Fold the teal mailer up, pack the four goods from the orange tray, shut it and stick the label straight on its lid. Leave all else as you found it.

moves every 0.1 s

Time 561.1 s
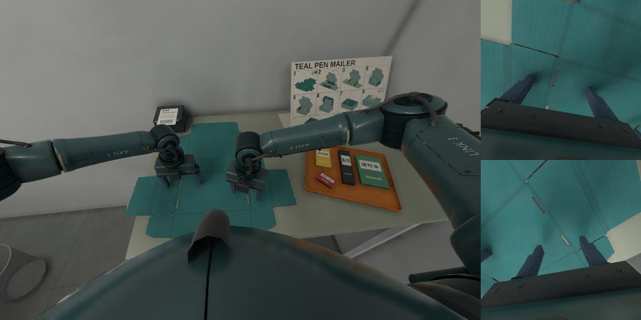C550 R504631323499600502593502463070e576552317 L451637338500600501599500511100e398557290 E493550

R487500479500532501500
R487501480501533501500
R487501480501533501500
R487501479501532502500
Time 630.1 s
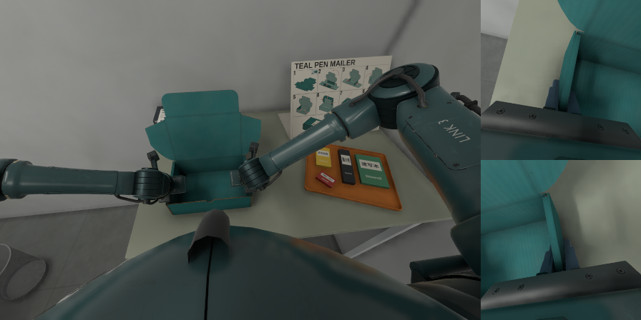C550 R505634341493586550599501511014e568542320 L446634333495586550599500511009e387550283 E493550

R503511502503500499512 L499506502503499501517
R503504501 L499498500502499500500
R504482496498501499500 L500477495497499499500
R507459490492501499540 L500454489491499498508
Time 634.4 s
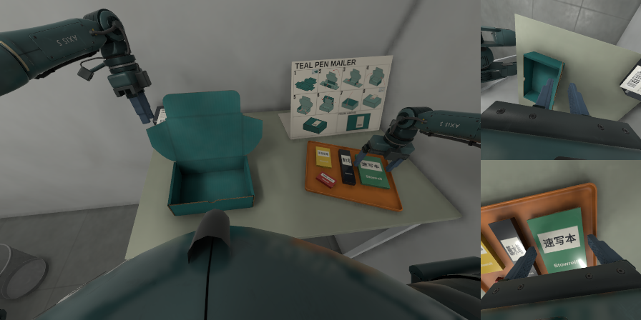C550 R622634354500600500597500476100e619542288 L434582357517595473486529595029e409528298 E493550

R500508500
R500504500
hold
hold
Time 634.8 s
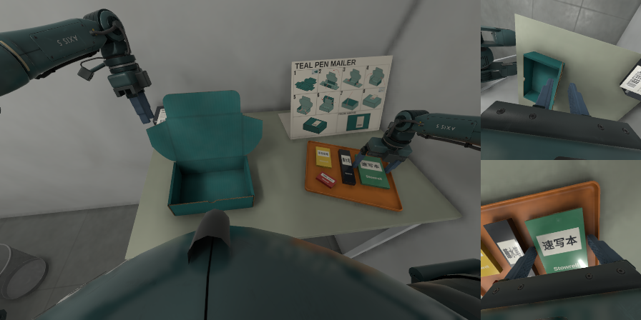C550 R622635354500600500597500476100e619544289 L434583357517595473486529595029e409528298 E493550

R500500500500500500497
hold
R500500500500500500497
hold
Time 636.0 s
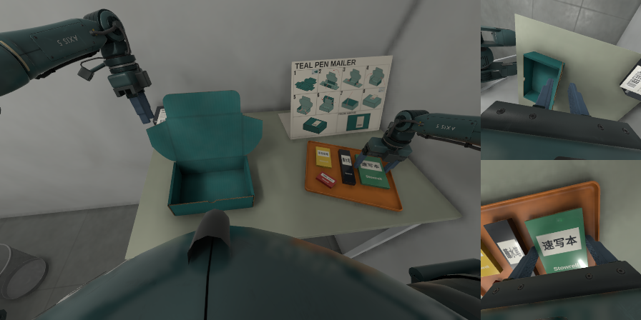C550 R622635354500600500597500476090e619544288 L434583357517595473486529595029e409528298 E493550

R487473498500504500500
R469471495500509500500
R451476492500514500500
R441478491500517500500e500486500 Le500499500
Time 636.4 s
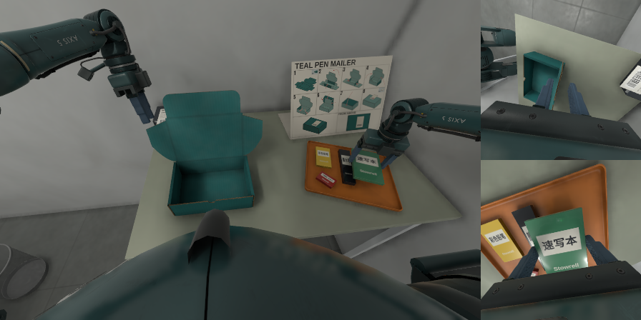C550 R609625352500600500593500464090e621538285 L434582357517595473486529595029e409528298 E493550

R441479491500517500500
R440480491500517500500
R440482490499518500500
R439486490500520500500
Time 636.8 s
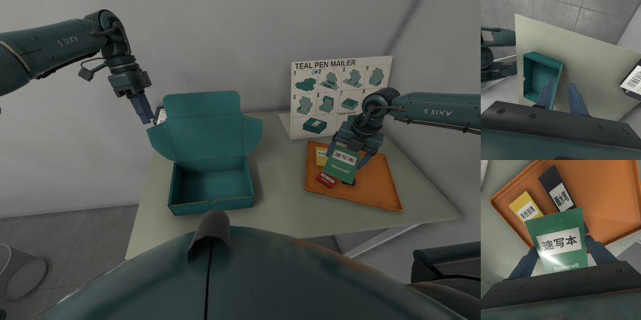C550 R583616348500600500581500442090e619534288 L434583357517595473486529595029e409528298 E493550

R439491491500521500500e481492523
R437494490500521500500e476492527
R437496490500521500500e472493528
R437496490500521501500e467495529
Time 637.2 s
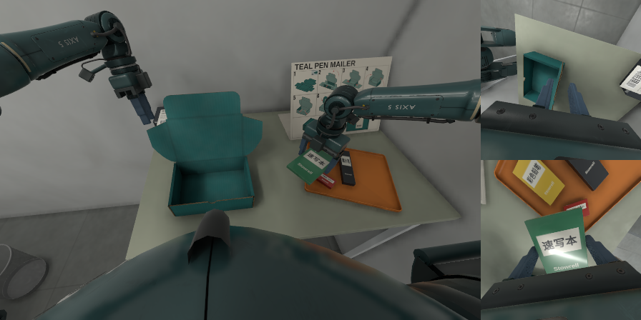C550 R557614344501600500560500420090e609531299 L434583357517595473486529595029e409529298 E493550

R437496491500521501500
R438496491500519500500
R438499490500517500500
R437500491500513500500
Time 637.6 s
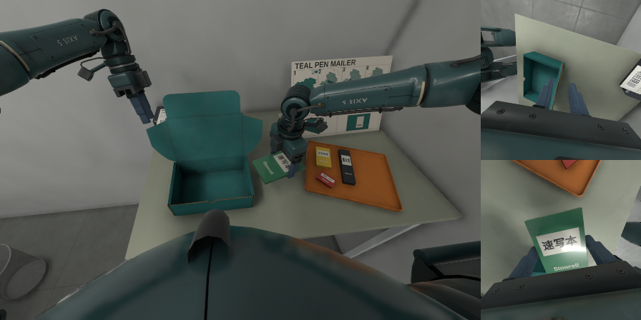C550 R529612340501600500535500406090e592530311 L434583357517595473486529595029e409528298 E493550

R438502491500509501500e450501521
R437503491500508501500
R437503490501508500500
R437503490501507500500
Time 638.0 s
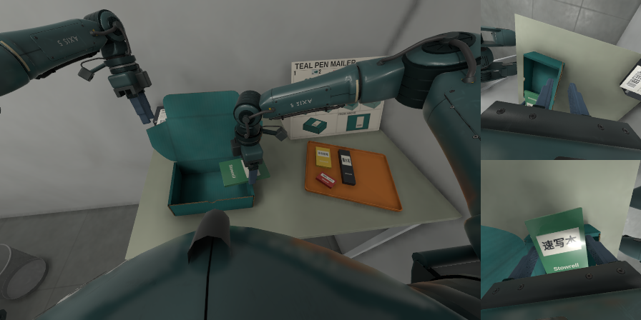C550 R502613336501600500523500403090e569531319 L434583357517595473486529595029e409528298 E493550

R438503491500507501500
R444503492500507501500
R453502493500506500500
R466501495
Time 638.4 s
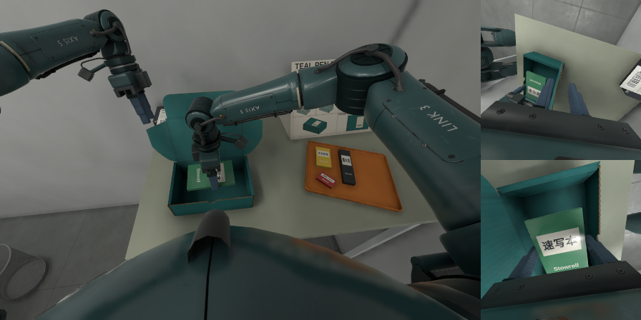C550 R478615332501600499513499401090e547535319 L434583357517595473486529595029e409528298 E493550

R480500498501502501500
R491500499
hold
hold
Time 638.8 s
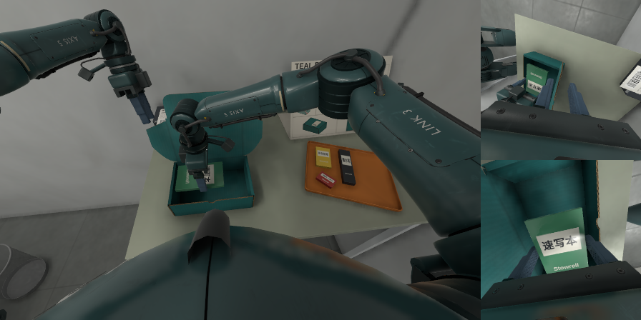C550 R472615331500600500511500401090e542536319 L434583357517595473486529595029e409528298 E493550

hold
R500518500
R500536500e493518498
R500544500e491522497
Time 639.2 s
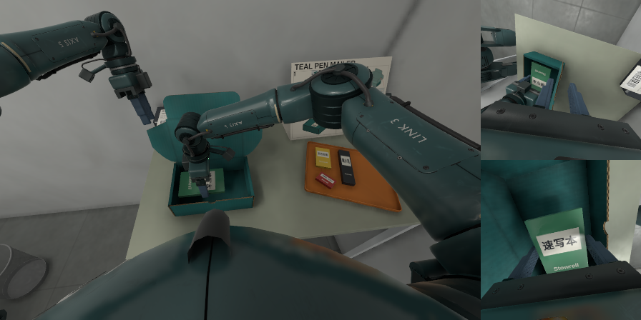C550 R472626331500600500511500401090e541542318 L434584357517595473486529595029e409529298 E493550

R500541501
R500530499
R499514500
R500505500
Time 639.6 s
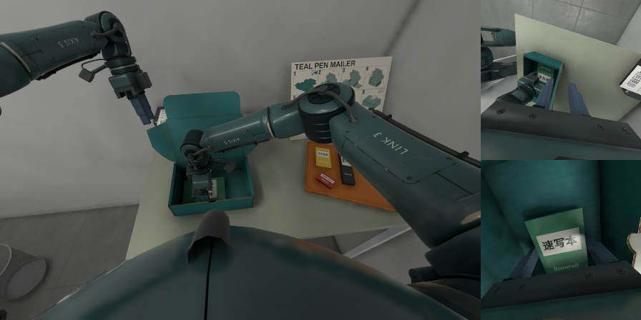C550 R472636331500600500511500401090e538548317 L434583357517595473486529595029e409529298 E493550

R500502500500500500509
hold
hold
hold
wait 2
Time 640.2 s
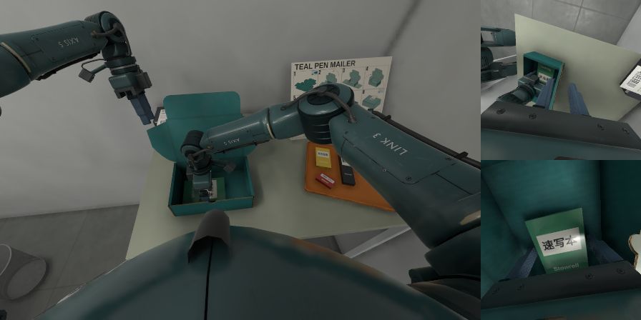C550 R472636331500600500511500401099e538549317 L434583357517595473486529595029e409529298 E493550

R500473500
R503448501500500500497
R515444504500498500500
R531457504499495499497
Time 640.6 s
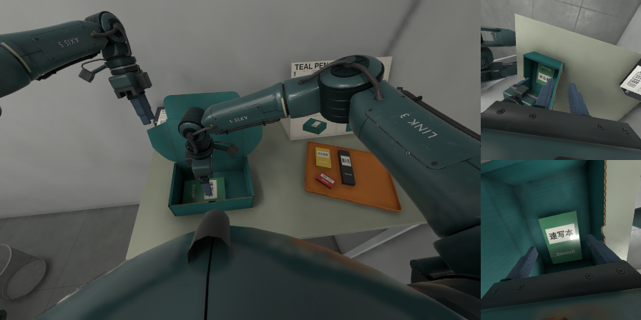C550 R477618332500600500513500401093e544539319 L434583357517595473486529595029e409529298 E493550

R547474507499492500500
R558491509500490500497
R563498510500490500500
R564499509499490499497
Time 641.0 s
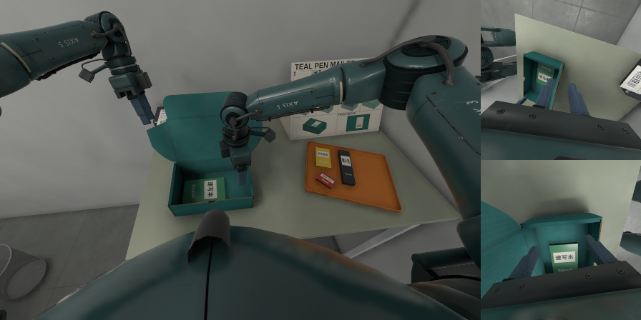C550 R501613336499600500527501404087e567532319 L434583357517595473486529595029e409529298 E493550

R563499509499490499500e554493487
R563499510500489500497e552494483
R562499511500488500500e549496480
R562500514499486499497
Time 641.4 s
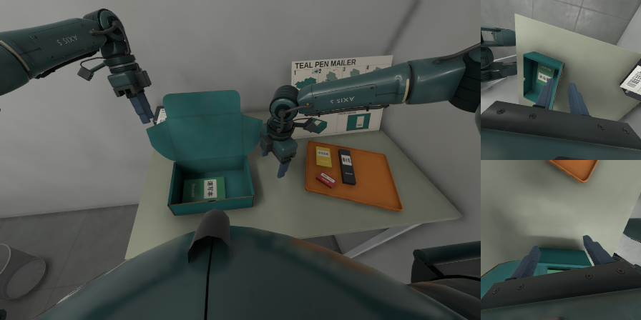C550 R528612340500600500544501410081e590529312 L434582357517595473486529595029e409528298 E493550

R558503521499480500500
R557506528500473500497
R555508530500470500500
R555510531500470500497
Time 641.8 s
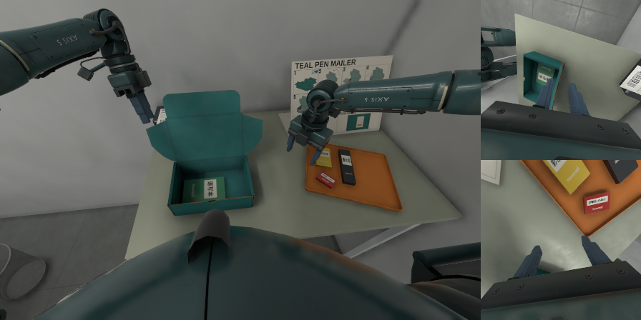C550 R553614352499600500574500433075e603532304 L434582357517595473486529595029e409528298 E493550

R553514530500472500500e509509494
R552519530500472499497e504509497
R546520526500475500500
R539518522500479500497
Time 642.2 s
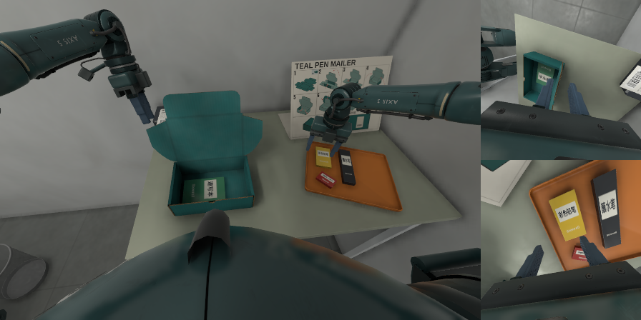C550 R575622363499600499594500465069e606537302 L434583357517595473486529595029e409528298 E493550

R527512516501485500500
R515507510501490500497
R507504505
R503502502
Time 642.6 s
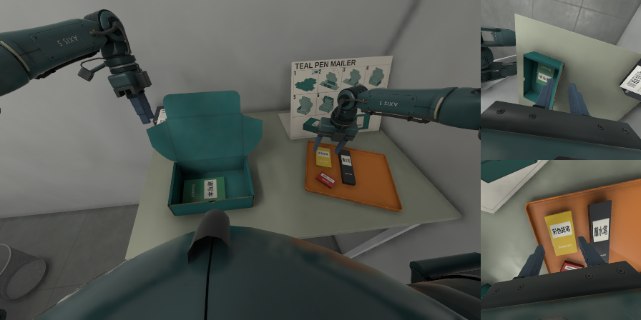C550 R581625367500600500597500477066e605540303 L434583357517595473486529595029e409528298 E493550

hold
hold
hold
R503508502
R506517504500501500500
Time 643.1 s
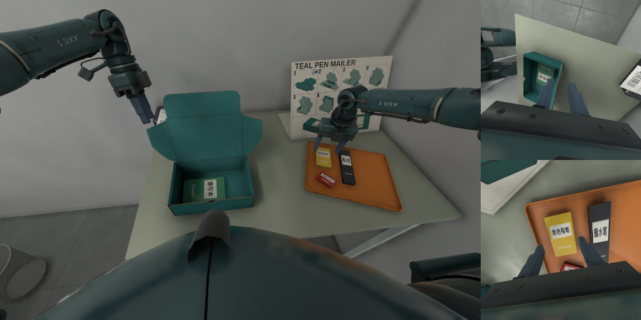C550 R582626368500600500597500477066e605541303 L434583357517595473486529595029e409528298 E493550

R504522503
R501521501
R500515500
R500508500
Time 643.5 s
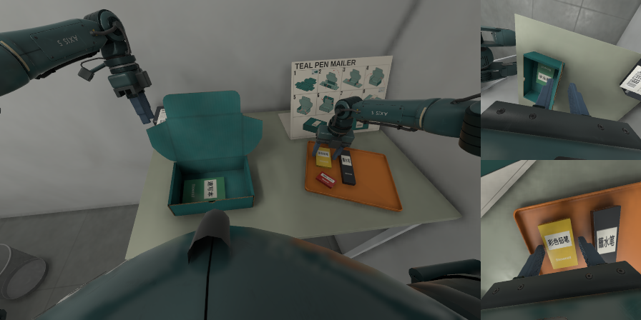C550 R583635368500600500597500476066e602546305 L434583357517595473486529595029e409528298 E493550

R499503500
hold
hold
R501500500500500500497
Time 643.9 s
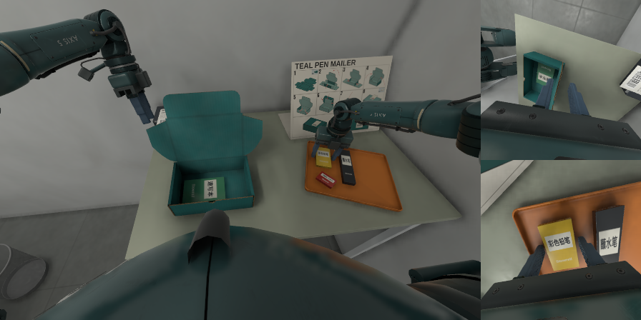C550 R582636368500600500597500476066e602546305 L434583357517595473486529595029e409528298 E493550

hold
R500500500500500500497
hold
R500500500500500500497
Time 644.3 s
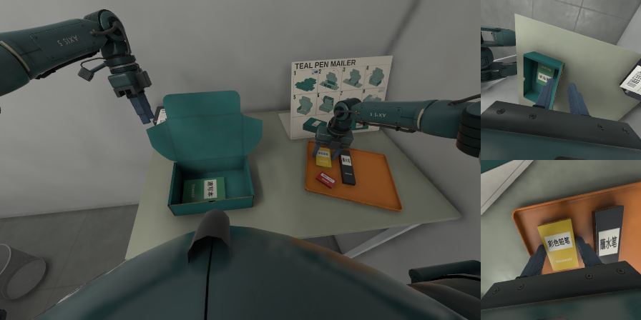C550 R583636368500600500597500476059e602546305 L434583357517595473486529595029e409528298 E493550

hold
R500500500500500500497
hold
R500500500500500500497
hold
R500500500500500500497
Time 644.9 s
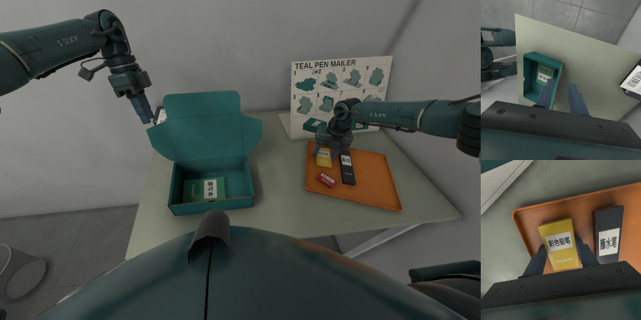C550 R583636368500600500597500476054e602546305 L434583357517595473486529595029e409528298 E493550

R500500500500500500497
hold
R500500500500500500497
hold
R500498500
R497486498500502500500
R491473495500505500500
R475468486500512499500
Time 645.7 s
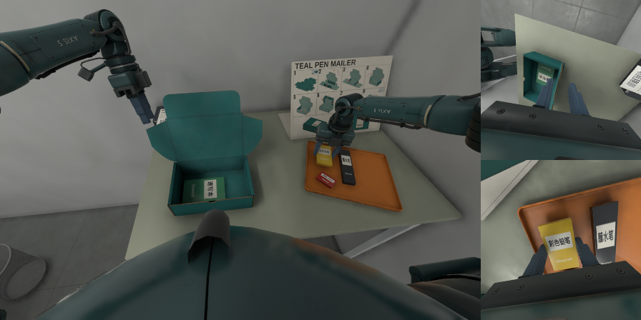C550 R581630367500600500596500473054e604543303 L434583357517595473486529595029e409528298 E493550

R461469478500520499500e506477497
R453470474500524500500e502477498
R451473473500525500500
R450480471499528500500
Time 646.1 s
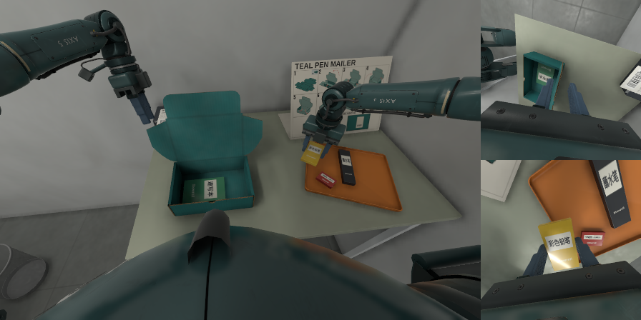C550 R562617357500600501582500443054e605534303 L434583357517595473486529595029e409528298 E493550

R447486471500531500500
R446491470500533500500
R446494471500532500500e477493515
R444496475500527500500e467492519
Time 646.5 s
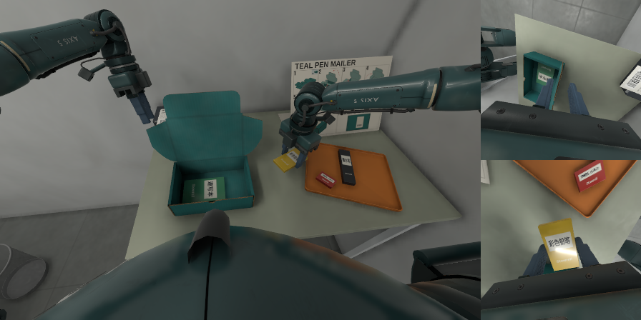C550 R539613344500600500548500412054e598530308 L434583357517595473486529595029e409528298 E493550

R442499481500520500500
R440501486499513500500
R439502490500509501500
R439503491500508501500
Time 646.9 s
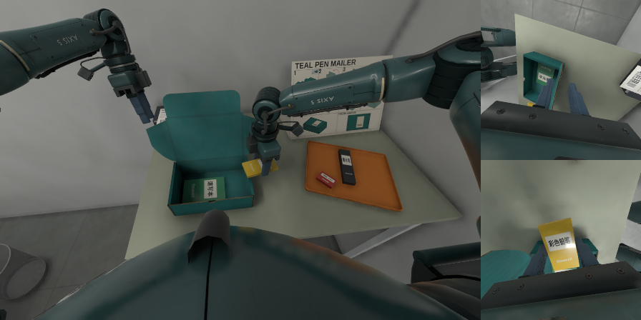C550 R513612338500600500528500404054e579530316 L434582357517595473486529595029e409528298 E493550

R438503491500507500500
R439503491500507500500e443506508
R439503491501507501500e445504503
R444503492501506501500
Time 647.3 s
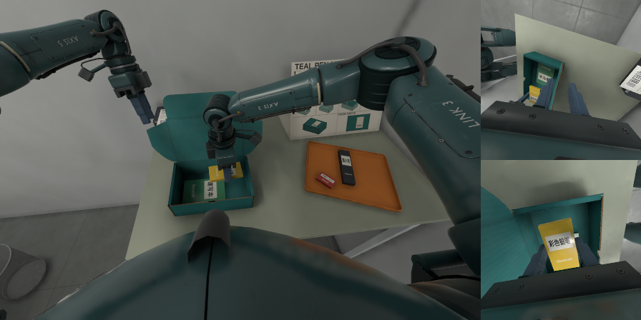C550 R486614334500600500517500401054e555533320 L434583357517595473486529595029e409528298 E493550

R453502493500505500500
R466501495500504500500
R480501497
R491500500
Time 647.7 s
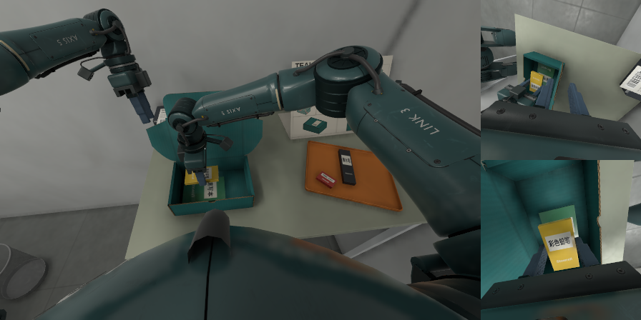C550 R471614332501600500511500401054e540535318 L434582357517595473486529595029e409528298 E493550

hold
hold
hold
hold
R500515500
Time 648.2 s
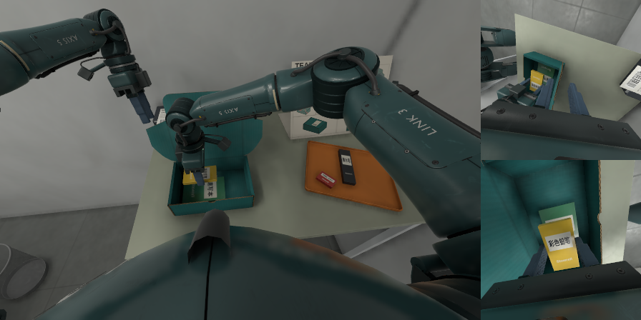C550 R470614332500600500512500401054e540535318 L434582357517595473486529595029e409528298 E493550

R500531500
R500539499
R500535500
R500525499
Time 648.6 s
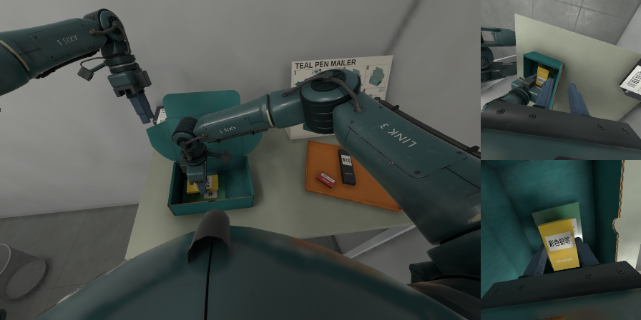C550 R470629332501600500512500401054e537544317 L434582357517595473486529595029e409528298 E493550

R500514500
R500506501
R500502500500501501509
hold
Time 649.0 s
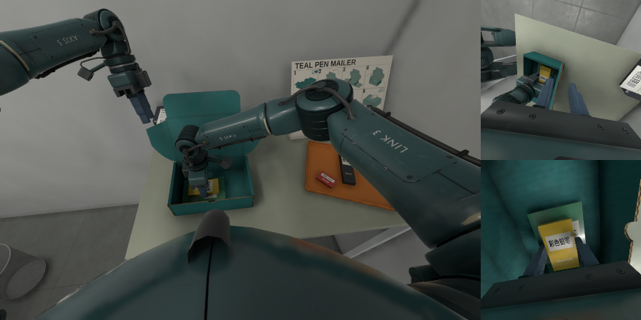C550 R470633332500600500511500401057e537547317 L434582357517595473486529595029e409528298 E493550

R500500500500500500500
hold
hold
hold
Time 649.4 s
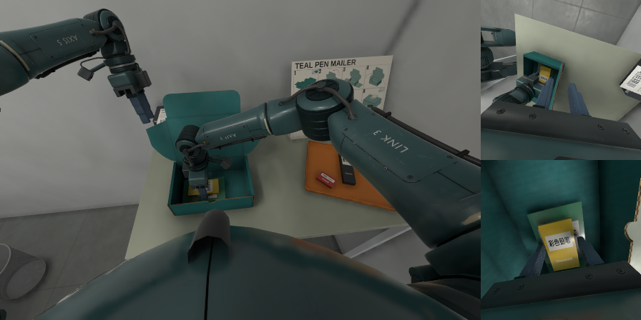C550 R470633332500600500511500401063e537547317 L434582357517595473486529595029e409528298 E493550

R500473500
R504449501500500500497
R521448504500502500500
R541466505499505500497
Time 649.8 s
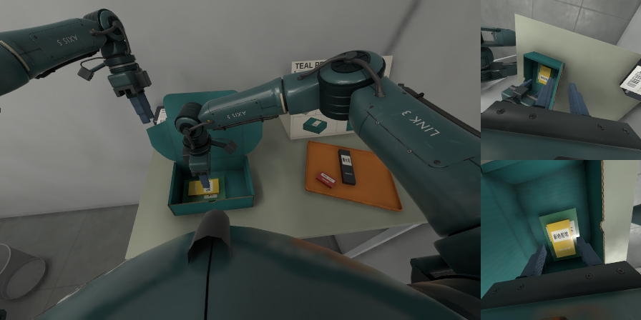C550 R476615333500600500509500400059e543537319 L434582357517595473486529595029e409528298 E493550

R556481509500507500497
R562493510500508499500e555486500
R564498509499508499497e556488495
R565499509499508500500
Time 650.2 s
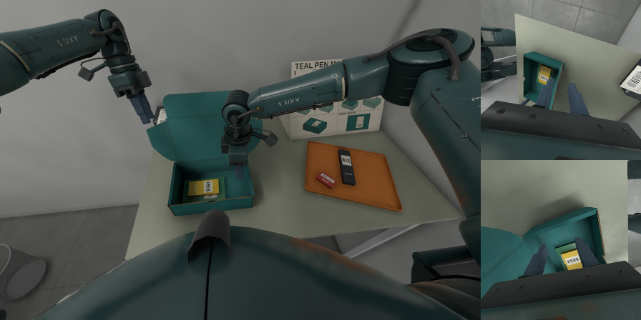C550 R502612336500600500498500400054e567530319 L434583357517595473486529595029e409528298 E493550

R564499509500507500500
R565499509500508499500
R564500508500510499500
R564502507500514499500
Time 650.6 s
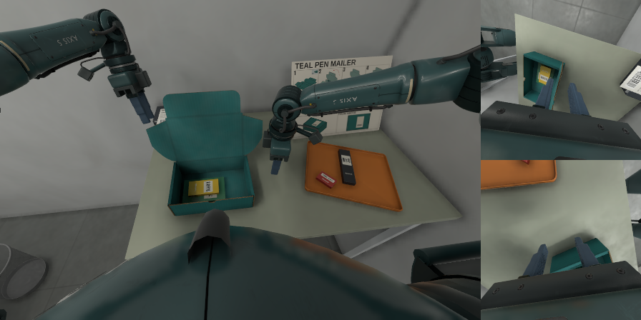C550 R530612340500600500484500401054e591529311 L434583357517595473486529595029e409528298 E493550

R563505504500520500500e543501474
R563508502500525500500e541502471
R562514501500526500500e536504471
R561519501499526499500e530509473
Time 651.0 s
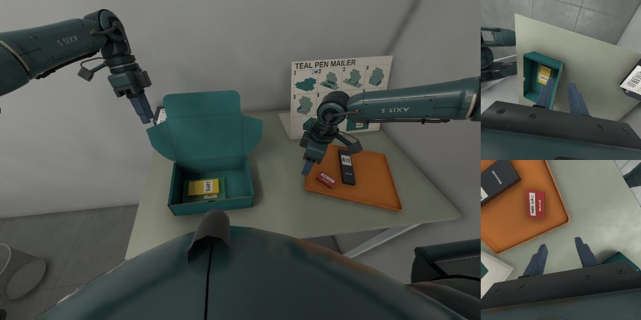C550 R558617341499600500450500414054e609530299 L434583357517595473486529595029e409528298 E493550

R554521501500523499500e524510476
R544521500500519499500e519513480 Le501497501
R531515500500514500500e513514486
R518509500500508500500e507510492
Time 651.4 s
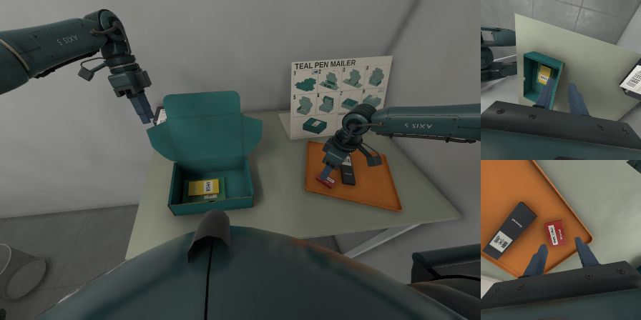C550 R575625341500600500429499429054e617536290 L434583357517595473486529595029e409528298 E493550

R508505501
R502502501500501500500
hold
R500500500
hold
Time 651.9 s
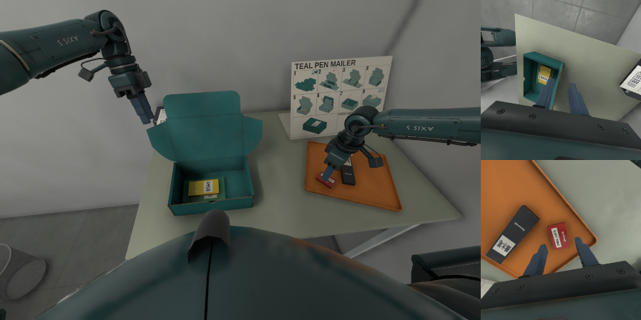C550 R576625341500600500428500430054e618537289 L434583357517595473486529595029e409528298 E493550

hold
R502509500
R503519500
R502523500
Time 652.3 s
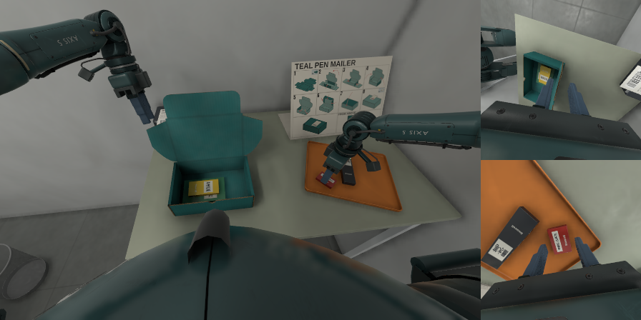C550 R577631341500600500428499430054e618538290 L434583357517595473486529595029e409528298 E493550

R501519500
R500514500
R500508500
hold
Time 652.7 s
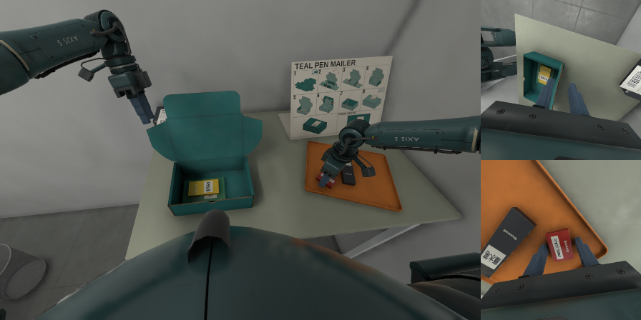C550 R577636341500600500428500430054e616541292 L434583357517595473486529595029e409528298 E493550

hold
R500500500500499500497
hold
R500500500500500500497
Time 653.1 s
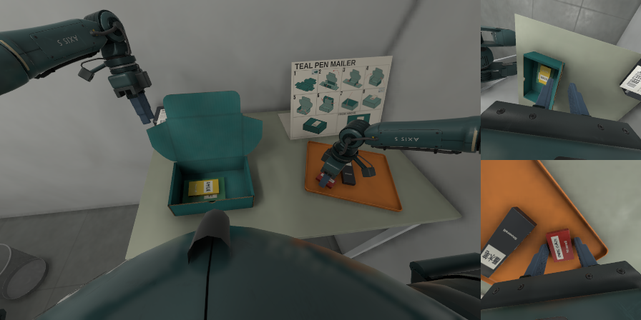C550 R577636341500600500429500430050e616541292 L434583357517595473486529595029e409528298 E493550

R500500500500500500497
hold
R500500500500500500497
hold
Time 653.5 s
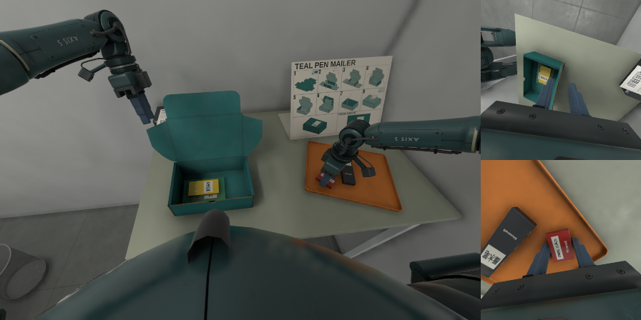C550 R577636341500600500429500430045e616541292 L434583357517595473486529595029e409528298 E493550

R500500500500500500497
hold
R500500500500500500497
hold
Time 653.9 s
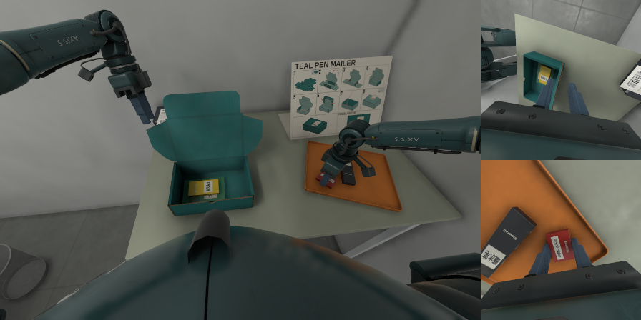C550 R577636341500600500429500430039e616541292 L434583357517595473486529595029e409528298 E493550

R500500500500500500497
hold
R500500500500500500497
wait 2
R496485500500499500497
R489471500500496500500
R472463500500488500500
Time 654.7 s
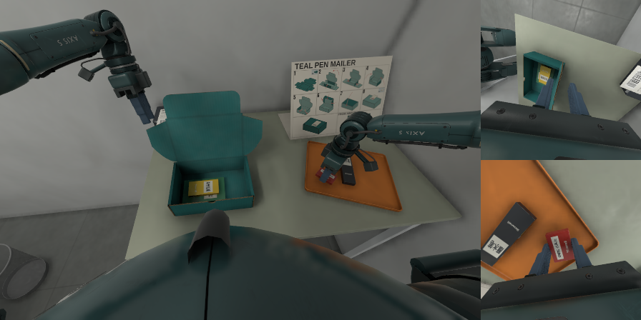C550 R574628341500600500432500427039e617539291 L434583357517595473486529595029e409528298 E493550

R456464499500481500500e486484516 Le500501500
R445467500500476500500
R443473500500474500500
R440481499500471500500
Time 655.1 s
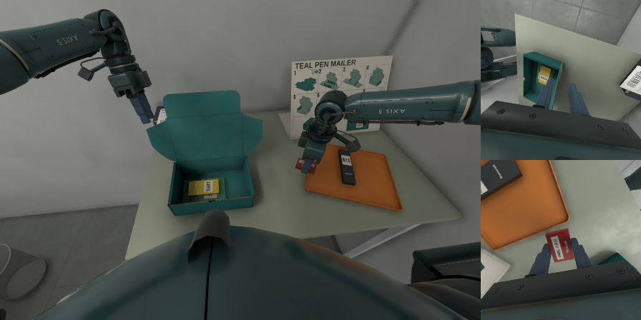C550 R550614341500600500463500407039e609532299 L434583357517595473486529595029e409528298 E493550

R438488498500470500500
R437495496499475500500e455496530
R436499494500480500500e450497528
R437502492500486500500
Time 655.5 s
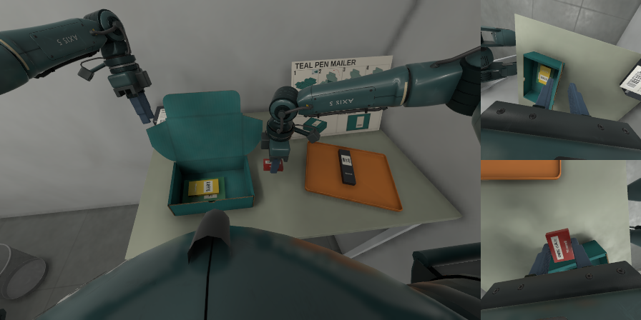C550 R522612339501600500498500400039e590530312 L434583357517595473486529595029e409528298 E493550

R438504490500490501500
R443505491500492501500
R452504492500493501500
R466503494500495500500
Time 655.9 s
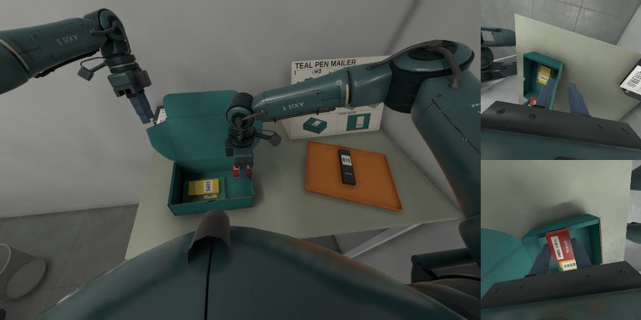C550 R500614335500600499509499400039e570534319 L434582357517595473486529595029e409528298 E493550

R479502496500497500500
R490501499
hold
R500500500501500501500
